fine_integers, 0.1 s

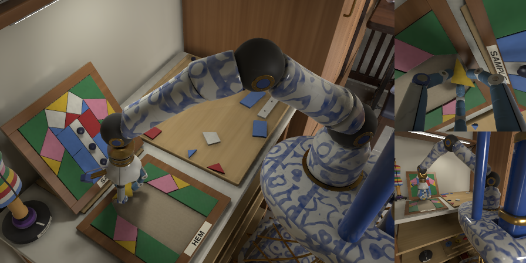R 444 409 40, 11 2 -99, 62 -78 6, 29, tips 0 -24 146, 19 11 146, -19 12 147. Base. Camera -59 680 845, 46 -51 -73, -75 -66 -1
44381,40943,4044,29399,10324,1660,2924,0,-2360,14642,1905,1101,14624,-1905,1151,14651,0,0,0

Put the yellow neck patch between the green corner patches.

44393,40951,3616,29317,10301,1705,1419,0,-2025,14519,1222,782,14327,-1350,940,14431,-3,6,1
